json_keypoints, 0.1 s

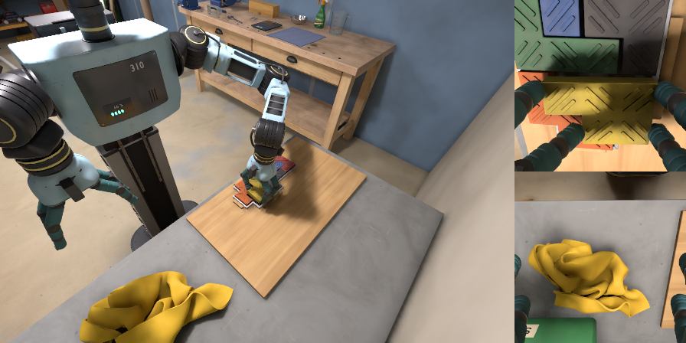R 351 -214 247, 0 0 -100, 0 100 0, 112, tips 19 -66 131, 19 66 131, -19 66 131, -19 -66 131. L 421 167 52, -9 -6 -99, 100 0 -9, 78, tips 19 46 131, 19 -47 131, -19 -20 130, -19 46 131. Base. Camera 734 -195 634, -45 52 -73, 73 68 3
{"right": {"points": [351.3, -214.4, 367.3, 351.1, -280.1, 247.2, 351.1, -148.4, 247.4], "thumb": [18.6, -65.8, 131.2], "index": [18.6, 65.7, 131.2], "middle": [-18.6, 65.7, 131.2], "ring": [-18.6, -65.7, 131.2]}, "left": {"points": [432.7, 173.5, 171.2, 470.1, 166.7, 47.3, 372.8, 166.5, 56.5], "thumb": [18.7, 46.5, 131.0], "index": [18.6, -47.4, 131.2], "middle": [-18.6, -20.0, 130.2], "ring": [-18.6, 46.2, 131.2]}, "base": [0.0, 0.0, 0.000]}

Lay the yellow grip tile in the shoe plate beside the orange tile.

{"right": {"points": [351.3, -214.6, 367.3, 351.0, -280.2, 247.2, 351.0, -148.5, 247.4]}, "left": {"points": [432.5, 173.7, 165.6, 462.8, 166.8, 42.5, 380.2, 166.6, 50.2], "thumb": [18.7, 36.0, 131.3], "index": [18.6, -28.2, 131.2], "middle": [-18.6, -8.3, 126.2], "ring": [-18.6, 29.2, 131.2]}, "base": [-0.1, 0.0, 0.000]}
